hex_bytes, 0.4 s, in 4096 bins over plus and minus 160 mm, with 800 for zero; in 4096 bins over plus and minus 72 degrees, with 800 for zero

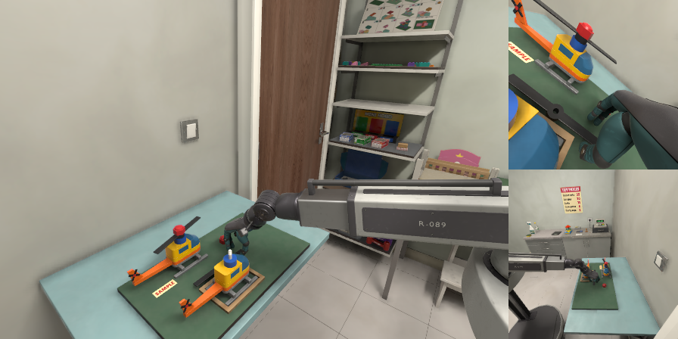R -50 566 704, 0 100 0, -76 0 65, 38, tips 15 20 122, 24 73 123, 6 72 123, -8 32 78, -18 32 70. Base. Camera 613, 1 37 93, 100 -2 0

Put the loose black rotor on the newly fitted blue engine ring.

7FB7FD8A4800800800A7580383B7FA7F97E98008007EE7F9800800800800800800800800800
